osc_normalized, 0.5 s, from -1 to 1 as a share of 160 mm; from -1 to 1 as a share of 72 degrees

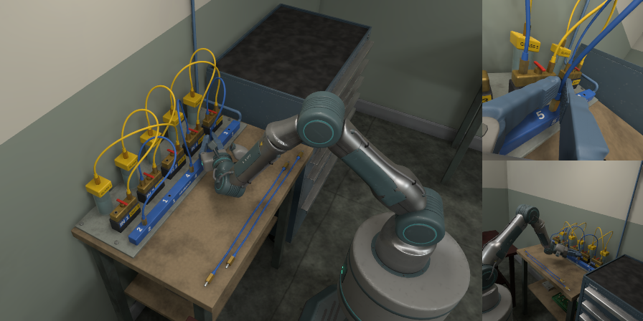R 721 -81 90, 67 -74 -10, -73 -68 6, 6. Base. Camera 175 866 1051, 30 -65 -70, -90 -44 3

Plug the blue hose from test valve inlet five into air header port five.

[-0.011, 0.001, -0.070, 0.007, 0.003, -0.001, 1.00, 0.000, 0.000, 0.000]
